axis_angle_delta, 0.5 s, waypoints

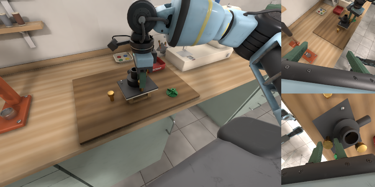R 494 -208 1024, 0 0 -100, 95 -32 0, 33. L 484 240 1275, 37 -65 -67, -92 -36 -16, 110. Base. Head -29 45. Camera 189 -39 1304, 63 -34 -70, -48 -88 0

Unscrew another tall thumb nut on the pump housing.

right position: -0.1 0.0 0.1; rotation: 0.00 0.00 -1.00 63.6
left position: 0.0 0.0 0.0
base: 0.0 0.0 0.0
